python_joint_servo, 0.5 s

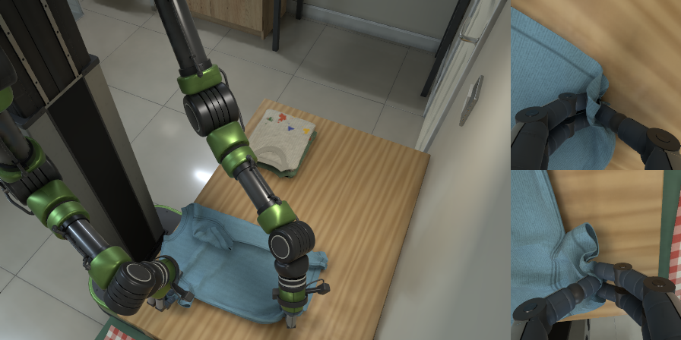R joints 17 -22 113 39 -102 81, 300 -220 831, -4 1 -100, -5 -100 -1, 0, tips 0 -4 140, 12 7 144, -12 7 144. L joints -31 27 51 27 -45 138, 567 -120 799, -1 -1 -100, 49 -87 1, 0, tips 0 7 141, 12 -8 144, -12 -9 145. Torso joints 706. Base. Camera 641 -437 1805, -26 53 -81, 90 44 -1
right.servo_j([0.304, -0.392, 1.979, 0.683, -1.775, 1.409])
right.gripper.move(0.000)
right.move_thumb(0.000, -0.004, 0.140)
right.move_index(0.012, 0.007, 0.144)
right.move_middle(-0.012, 0.007, 0.144)
left.servo_j([-0.548, 0.467, 0.896, 0.474, -0.785, 2.400])
left.gripper.move(0.000)
left.move_thumb(0.000, 0.007, 0.141)
left.move_index(0.012, -0.008, 0.144)
left.move_middle(-0.012, -0.009, 0.145)
torso.move(0.706)
base.move(0.000, 0.000, 0.000)

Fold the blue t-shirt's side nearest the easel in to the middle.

right.servo_j([0.090, -0.350, 2.077, 0.682, -1.904, 1.601])
right.move_thumb(0.000, 0.015, 0.129)
right.move_index(0.012, -0.011, 0.135)
right.move_middle(-0.012, -0.011, 0.135)
left.servo_j([-0.482, 0.409, 1.023, 0.655, -0.853, 2.252])
left.move_thumb(0.000, -0.015, 0.129)
left.move_index(0.012, 0.011, 0.134)
left.move_middle(-0.012, 0.011, 0.135)
